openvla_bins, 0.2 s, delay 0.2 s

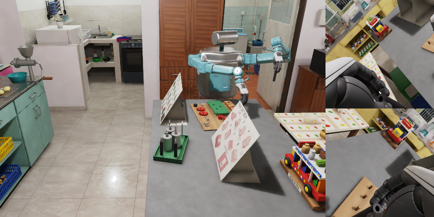R 578 -43 1868, 1 91 41, 13 41 -90, 10, tips 16 32 124, 23 58 125, 6 56 125. L 848 -283 1945, 0 91 41, -2 -41 91, 9, tips 15 -35 125, 24 -59 125, 6 -59 126. Base. Camera 854, -1 -91 -41

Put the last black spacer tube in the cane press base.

128 127 127 128 128 128 0 128 128 128 128 128 128 128 128 128 127 128 127 128 128 128 0 128 128 128 128 128 128 128 128 128 128 128 128
